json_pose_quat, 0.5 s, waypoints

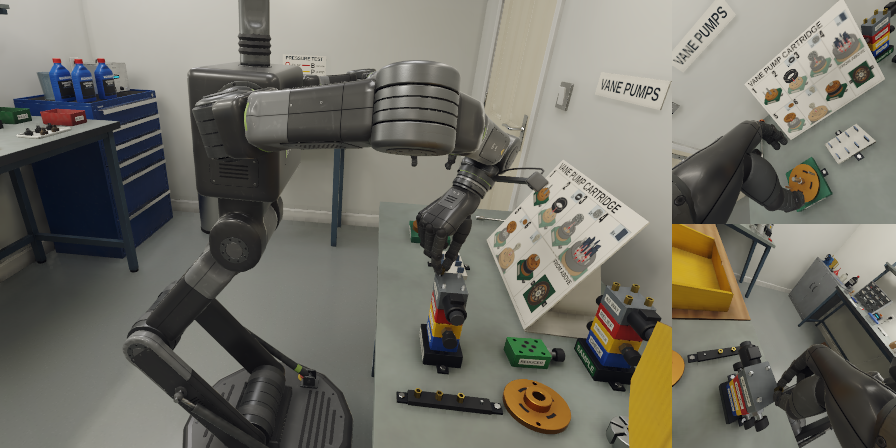R 390 -231 174, 0 0 -100, -77 -64 0, 0, tips 15 37 124, 16 56 125, 6 45 63, -10 42 56, -22 42 51. L 414 190 247, 0 0 -100, -100 2 0, 72, tips 15 -3 125, 23 -90 126, 6 -91 126, -10 -40 66, -22 -39 59. Base. Camera 245 -865 530, -7 91 -41, 99 9 4
{"right": {"position": [0.390, -0.231, 0.174], "rotation": [0.000, 0.904, -0.427, 0.002], "gripper": 0.000, "thumb": [0.015, 0.037, 0.124], "index": [0.016, 0.056, 0.125], "middle": [0.006, 0.045, 0.063], "ring": [-0.010, 0.042, 0.056], "little": [-0.022, 0.042, 0.051]}, "left": {"position": [0.414, 0.190, 0.247], "rotation": [0.001, -0.701, 0.713, -0.002], "gripper": 0.072, "thumb": [0.015, -0.003, 0.125], "index": [0.023, -0.090, 0.126], "middle": [0.006, -0.091, 0.126], "ring": [-0.010, -0.040, 0.066], "little": [-0.022, -0.039, 0.059]}, "base": [0.000, 0.000, 0.000]}

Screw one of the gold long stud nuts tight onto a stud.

{"right": {"rotation": [-0.001, 0.749, -0.663, 0.000], "gripper": 0.001, "thumb": [0.018, 0.046, 0.121], "index": [0.018, 0.046, 0.121], "ring": [-0.010, 0.043, 0.056]}, "left": {"gripper": 0.073, "thumb": [0.015, -0.002, 0.125], "index": [0.023, -0.091, 0.126], "little": [-0.021, -0.039, 0.059]}, "base": [0.000, 0.000, 0.001]}
